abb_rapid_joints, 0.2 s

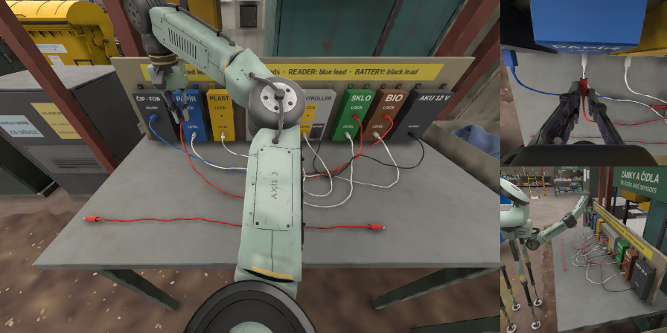R joints 14 120 -80 65 111 -108 55, 754 222 169, 7 0 -100, 3 -100 0, 12. Torso joints 521. Base. Head 0 42. Camera 240 0 408, 74 0 -67, 0 -100 0
MoveAbsJ [14.3,119.9,-79.8,65.2,110.9,-108.3,55.1], vmax, fine, tool0;
g_MoveTo 11.6;
Set_torso [521.5];
Set_base [0.0,0.0,0.0];
Set_head [0.1,42.0];

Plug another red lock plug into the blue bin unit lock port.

MoveAbsJ [13.7,118.2,-81.0,64.1,109.1,-107.2,54.6], vmax, fine, tool0;
g_MoveTo 0.0;
Set_base [0.0,-0.2,0.0];
